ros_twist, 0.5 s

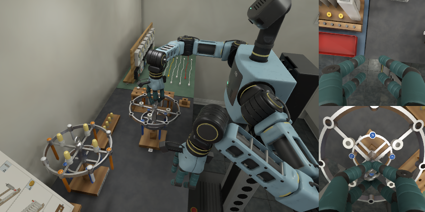R 453 5 288, 0 0 -100, 62 -78 0, 0, tips 19 -6 131, 19 7 130, -19 6 130, -19 -8 130. L 300 440 351, 20 1 -98, 10 -100 1, 23, tips 18 19 131, 19 -19 131, -19 -19 131, -19 20 131. Base. Camera 328 766 854, 10 -78 -61, -99 -17 4

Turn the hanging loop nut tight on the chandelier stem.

right_twist: {linear: {x: 0.000, y: 0.000, z: 0.001}, angular: {x: -0.01, y: -0.01, z: -2.06}}
right_gripper: {position: 0.000}
right_thumb: {thumb_x: 0.000, thumb_y: 0.000, thumb_z: 0.000}
right_index: {index_x: 0.000, index_y: 0.000, index_z: 0.000}
right_middle: {middle_x: 0.000, middle_y: 0.000, middle_z: 0.000}
right_ring: {ring_x: 0.000, ring_y: 0.000, ring_z: 0.000}
left_twist: {linear: {x: 0.000, y: 0.000, z: 0.000}, angular: {x: 0.00, y: 0.00, z: 0.00}}
left_gripper: {position: 0.023}
left_thumb: {thumb_x: 0.000, thumb_y: 0.000, thumb_z: 0.000}
left_index: {index_x: 0.000, index_y: 0.000, index_z: 0.000}
left_middle: {middle_x: 0.000, middle_y: 0.000, middle_z: 0.000}
left_ring: {ring_x: 0.000, ring_y: 0.000, ring_z: 0.000}
cmd_vel: {linear: {x: 0.000, y: 0.000}, angular: {z: 0.000}}
